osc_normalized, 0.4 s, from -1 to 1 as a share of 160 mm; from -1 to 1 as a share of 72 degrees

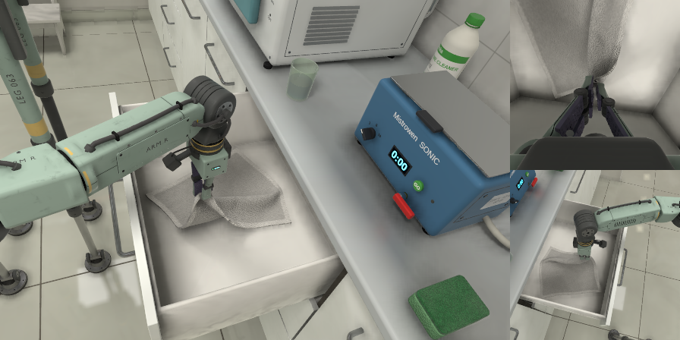R 412 481 759, 0 0 -100, 99 17 0, 5. Camera 859 340 1380, -58 33 -75, 34 93 14

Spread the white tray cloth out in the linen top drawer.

[-0.005, -0.007, 0.002, 0.003, -0.003, 0.012, 1.00]
